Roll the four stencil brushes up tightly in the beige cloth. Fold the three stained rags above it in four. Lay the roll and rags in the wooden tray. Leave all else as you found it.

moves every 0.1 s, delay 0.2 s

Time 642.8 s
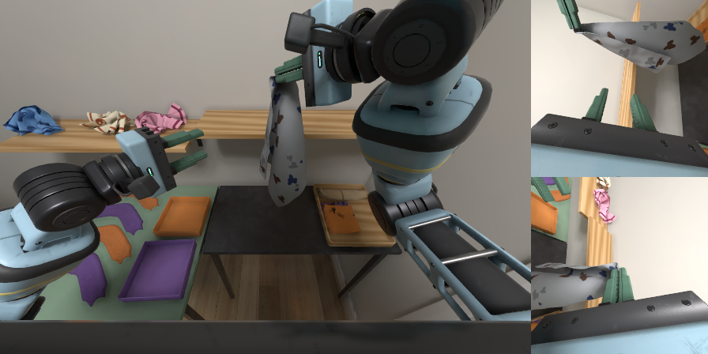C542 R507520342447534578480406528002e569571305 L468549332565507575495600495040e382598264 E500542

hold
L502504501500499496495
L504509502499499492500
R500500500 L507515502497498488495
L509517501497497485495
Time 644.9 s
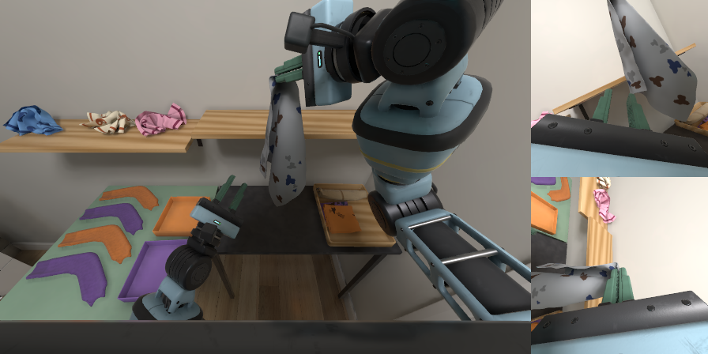C542 R507520342447534578480406528002e569571305 L484578334541463583580559487027e433631224 E500542

L512509498502503484500
L512509498502503484500
L511508499503502483500e505501507
L511508499503502483500e502501512
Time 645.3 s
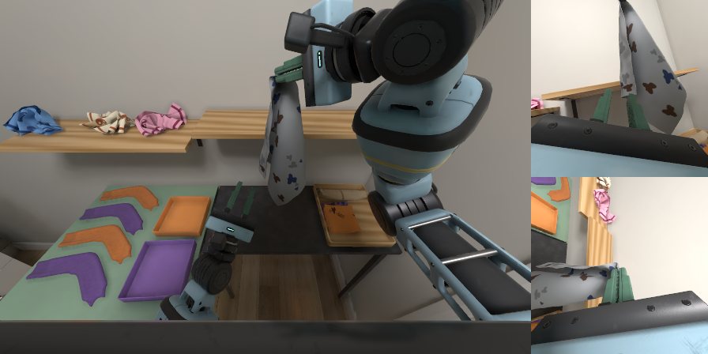C542 R507520342447534578480406528002e569571305 L490582333532449580593535485027e438631223 E500542

L511510499503502484500e501500513
L510509499503502485500e503499514
L508507499502501487500e503499513
L506506500501501491500e502500510
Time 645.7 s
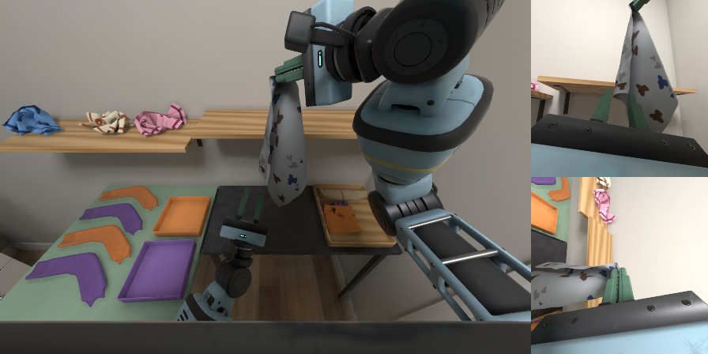C542 R507520341447534578480406528002e569570305 L494586332521440577598514484027e439631227 E500542

L503503500e501500505
L501500500500500499500e500500502
Le500500501
hold
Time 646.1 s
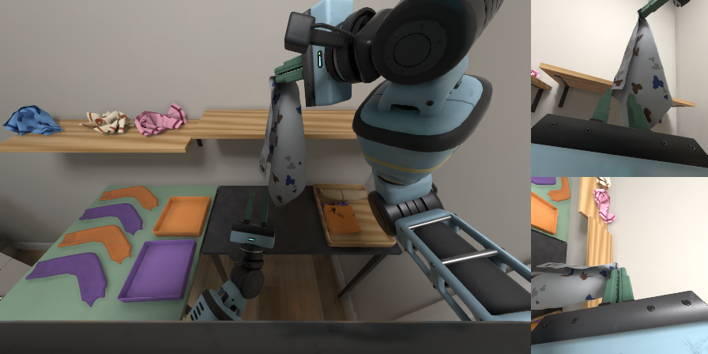C542 R507520342447534578480406528002e569571305 L497588332514436575598500482027e440630231 E500542

hold
hold
L501499502
L502498505501499500500e501499508
L503495508502498499500e503499514
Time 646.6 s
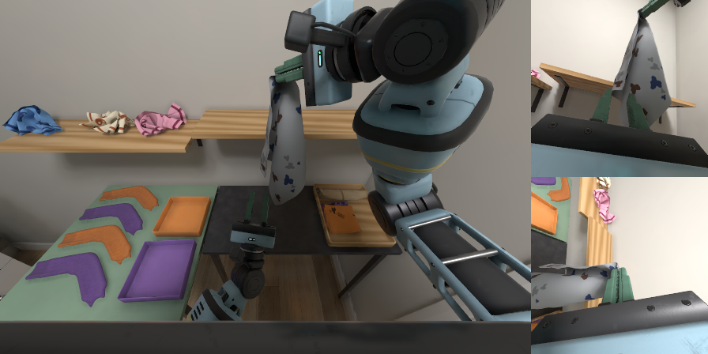C542 R507520341447534578480406528002e569570305 L497588332514436576598500482027e440630231 E500542

L504494510502497499500e505498515
L504494511502497500500e506498515
L503491511502498500500e505498515
L502492510e504498511
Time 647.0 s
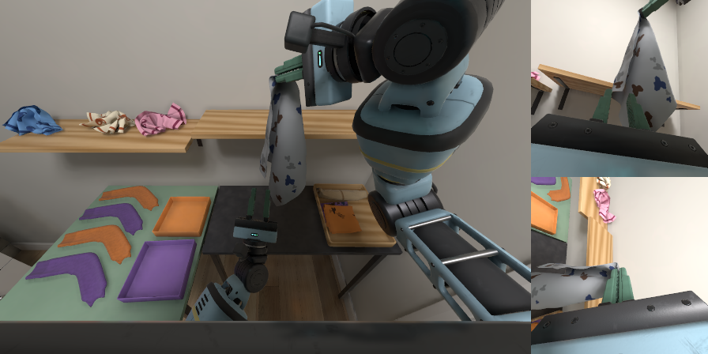C542 R507520341447534578480406528002e569571305 L498586335511434575599500485027e442630236 E500542

L502491510e504498509
L501491510e505498509
L500492510e504498508
L500493508e504498506
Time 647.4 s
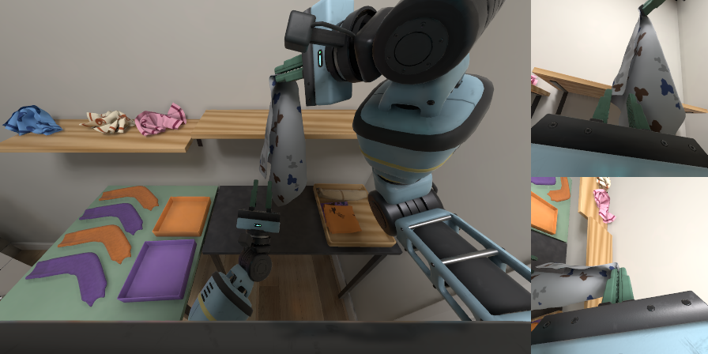C542 R507519341447534578480406528002e569570305 L499582340510433573599500487027e444629242 E500542

L500494506e503498505
L500498503e502500503
Le501500501
hold
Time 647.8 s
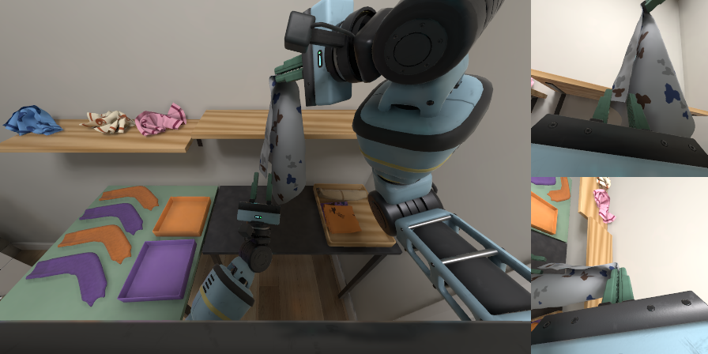C542 R507520342447534578480406528002e569571305 L500580344510433574599500487027e445628244 E500542

hold
hold
hold
hold
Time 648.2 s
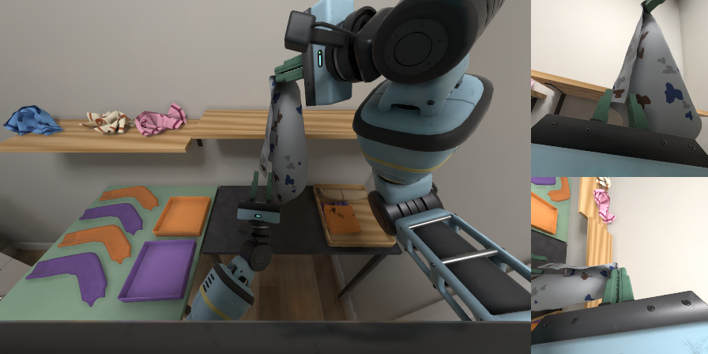C542 R507520342447534578480406528002e569570305 L499579344510433574599500487027e445628245 E500542

hold
hold
hold
hold
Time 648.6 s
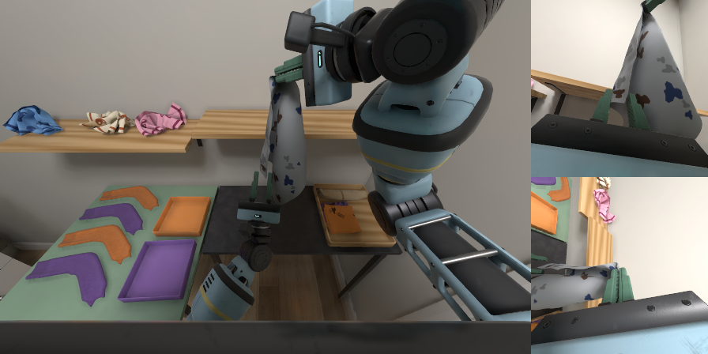C542 R507520342447534578480406528002e569571305 L499579344510433574599500487027e445628244 E500542

hold
hold
hold
hold
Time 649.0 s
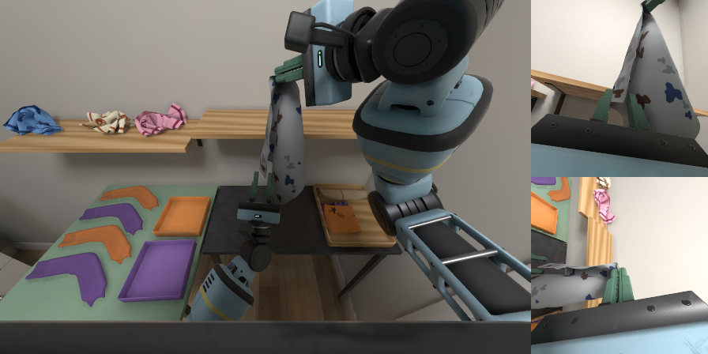C542 R507520342447534578480406528002e569570305 L499579344510433574599500487027e445628244 E500542

hold
hold
hold
hold
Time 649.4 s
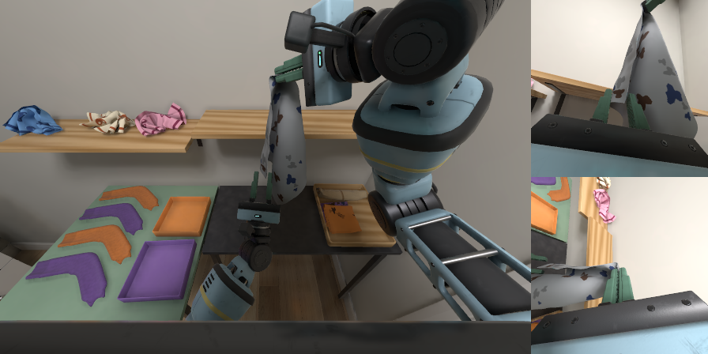C542 R507520342447534578480406528002e569570305 L499579344510433574599500487027e445628244 E500542

hold
hold
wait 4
L501500500500499500495
hold
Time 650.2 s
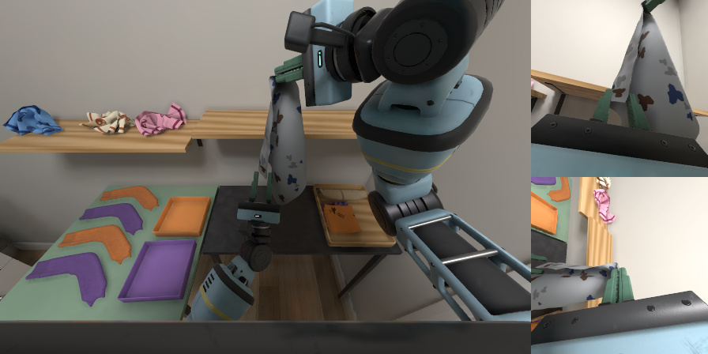C542 R507520342447534578480406528002e569570305 L499579344510433574599500487027e445628244 E500542

L501500500500500500495
hold
L500500500500500500495
hold
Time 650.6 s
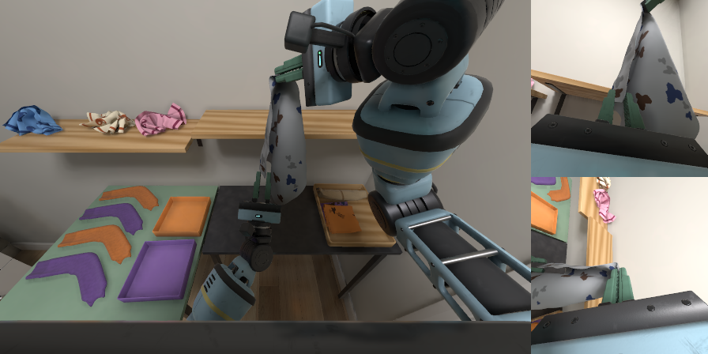C542 R507520342447534578480406528002e569570305 L500579344509433574599500487017e446628244 E500542

L500500500500500500497
hold
L500500500500500500497
hold
